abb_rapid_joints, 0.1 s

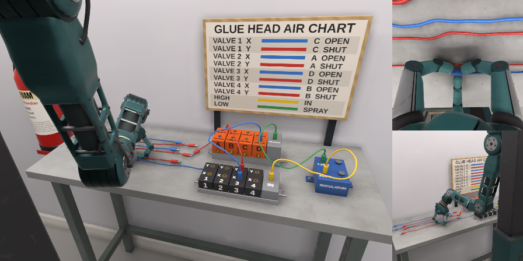R joints -20 7 93 27 -69 134, 441 182 -1, 5 1 -100, -45 -89 -3, 17, tips 0 -18 135, 14 8 134, -14 8 134. Torso joints 766. Base. Camera -189 -326 534, 80 35 -48, 37 -93 -5
MoveAbsJ [-20.2,6.9,93.2,27.4,-68.5,133.6], vmax, fine, tool0;
g_MoveTo 17.3;
Set_thumb [0.0,-18.3,135.1];
Set_index [14.1,8.2,134.4];
Set_middle [-14.0,8.1,134.4];
Set_torso [766.1];
Set_base [0.0,0.0,0.0];

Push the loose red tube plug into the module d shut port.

g_MoveTo 0.0;
Set_thumb [0.0,-10.1,130.9];
Set_index [4.3,2.3,128.5];
Set_middle [-4.4,2.3,128.6];
Set_base [0.1,0.0,0.0];
